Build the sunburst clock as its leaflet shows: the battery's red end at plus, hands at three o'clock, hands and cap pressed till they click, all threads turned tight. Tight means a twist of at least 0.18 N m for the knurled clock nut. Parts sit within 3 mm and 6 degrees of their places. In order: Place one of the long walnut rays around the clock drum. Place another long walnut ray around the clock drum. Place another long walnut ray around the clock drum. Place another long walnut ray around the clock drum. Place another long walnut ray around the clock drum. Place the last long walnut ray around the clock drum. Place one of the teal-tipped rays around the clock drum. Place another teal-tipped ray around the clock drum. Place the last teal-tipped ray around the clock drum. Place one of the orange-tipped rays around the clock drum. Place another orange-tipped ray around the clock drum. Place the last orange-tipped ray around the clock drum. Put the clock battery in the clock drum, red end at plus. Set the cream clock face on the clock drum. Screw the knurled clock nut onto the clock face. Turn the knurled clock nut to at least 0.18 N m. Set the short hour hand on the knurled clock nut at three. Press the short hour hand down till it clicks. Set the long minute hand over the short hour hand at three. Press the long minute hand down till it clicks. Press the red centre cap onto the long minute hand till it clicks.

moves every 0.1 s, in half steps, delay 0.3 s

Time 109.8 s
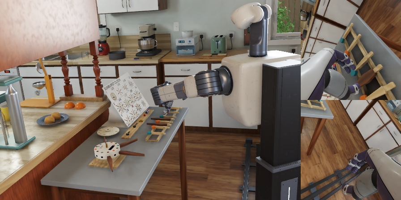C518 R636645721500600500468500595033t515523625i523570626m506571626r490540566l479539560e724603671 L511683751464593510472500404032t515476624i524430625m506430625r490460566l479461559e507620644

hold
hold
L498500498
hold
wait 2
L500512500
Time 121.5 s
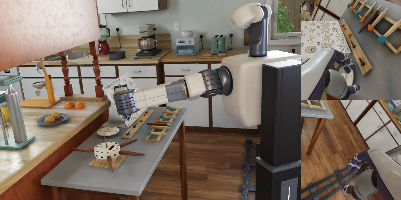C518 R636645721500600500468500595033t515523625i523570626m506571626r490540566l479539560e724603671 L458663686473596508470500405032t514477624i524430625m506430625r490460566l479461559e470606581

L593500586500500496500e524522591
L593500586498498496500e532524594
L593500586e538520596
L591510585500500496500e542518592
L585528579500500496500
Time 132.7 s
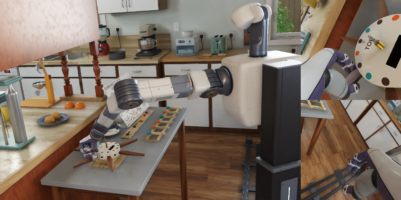C518 R636645721500600500468500595033t515523625i523570626m506571626r490540566l479539560e724604671 L414685615486598487569500427032t515477624i524429626m507430626r490457559l478460553e474588549

L500468500r500501505
L504438504500502500500
L515408509500502498500r500500502
L535398522502504498500r500500501
L565410540504508496500e518480467
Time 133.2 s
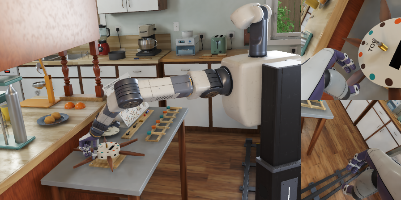C518 R636645721500600500468500595033t515523625i523570626m506571626r490540566l479539560e724604671 L415676616486598487568500427033t515477624i524429626m507429626r490460565l478461559e476585546

L588438557504512496500e511490481
L600462566504514496500e504498494
L608478570502514494500e496508504
L609478572504514494500
L611480571504514494500
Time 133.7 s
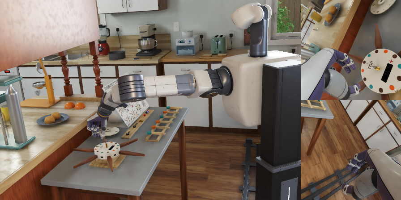C518 R636645721500600500468500595033t515523625i523570626m506571626r490540566l479539560e724604671 L432659627487599490562500422033t515477624i524429626m507429626r490460566l478461559e479580540

L613480571504516494500
L609480572504516494500
L609480572504514494500
L608480570504514492500
L610480569504514492500
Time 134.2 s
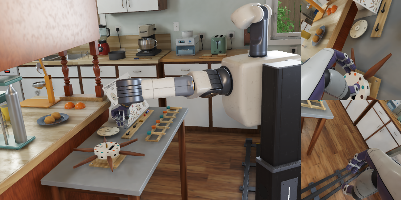C518 R636645721500600500468500595033t515523625i523570626m506571626r490540566l479539560e724604671 L460654645491599495552500414033t515477624i524429626m507429626r490460566l478461559e476585546

L611480571504514494500
L609480572502514494500
L609480572502514494500
L606480568502514494500e492542601
L590482559502512494500
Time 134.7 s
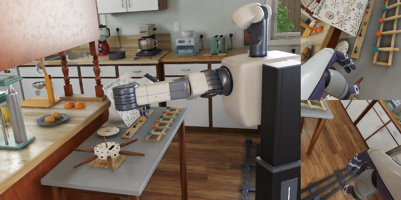C518 R636645721500600500468500595033t515523625i523570626m506571626r490540566l479539560e724604671 L488648664496600498541500409033t515477624i524429626m507429626r490460566l478461559e470597564

L567486542502510496500
L540494524
L517498509
hold
L498500500
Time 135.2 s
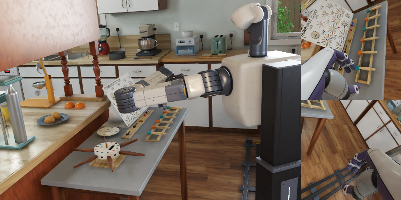C518 R636645721500600500468500595033t515523625i523570626m506571626r490540566l479539560e724604671 L509645677500600500532500405033t515477624i524429626m507429626r490460566l478461559e470605584

hold
hold
B500500503
B500500510
B501499517
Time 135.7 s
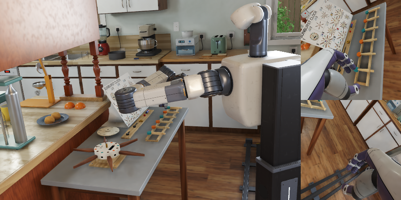C518 R636645721500600500468500595033t515523625i523570626m506571626r490540566l479539560e724604671 L509645677500600500532500405033t515477624i524429626m507429626r490460566l478461559e470605584

B502499524
B502499531
B502498538
B502498544
B503498550
